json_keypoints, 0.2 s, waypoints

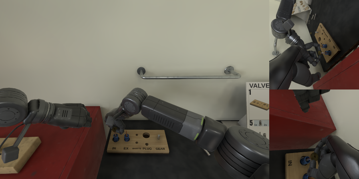R 544 168 75, 0 0 -100, 48 87 0, 9, tips 17 30 106, 18 64 107, 6 44 64, -10 43 57, -22 41 52. L 470 264 167, 56 12 -82, -21 98 0, 9, tips 15 -30 124, 15 -64 126, 7 -44 74, -10 -40 66, -21 -39 60. Base. Head 9 20. Camera 164 17 502, 87 14 -48, 15 -99 -2
{"right": {"points": [543.8, 168.1, 194.6, 537.0, 155.5, 74.6, 551.0, 180.8, 74.7], "thumb": [17.5, 30.2, 106.0], "index": [18.0, 63.7, 107.4], "middle": [6.2, 44.4, 64.4], "ring": [-9.6, 42.7, 57.1], "little": [-21.5, 40.8, 52.2]}, "left": {"points": [402.8, 249.1, 265.4, 467.0, 277.8, 167.1, 473.1, 249.3, 167.0], "thumb": [15.2, -29.8, 124.3], "index": [15.0, -64.3, 125.6], "middle": [6.6, -43.5, 74.2], "ring": [-9.6, -40.3, 66.3], "little": [-21.2, -39.0, 59.8]}, "base": [0.0, 0.0, 0.000], "head": [0.148, 0.351]}

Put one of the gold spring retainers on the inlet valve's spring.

{"right": {"points": [544.9, 168.1, 193.5, 539.0, 157.4, 73.5, 551.0, 179.1, 73.5], "thumb": [17.9, 32.4, 104.7], "index": [18.6, 59.5, 105.8], "middle": [6.2, 44.6, 65.0], "ring": [-9.7, 42.9, 57.0], "little": [-21.2, 40.8, 52.2]}, "left": {"points": [402.7, 249.0, 265.3, 467.0, 277.7, 167.1, 473.0, 249.4, 167.0], "thumb": [15.2, -29.5, 124.3], "index": [15.5, -64.7, 124.9], "ring": [-9.6, -40.3, 66.4], "little": [-20.7, -39.1, 59.9]}}
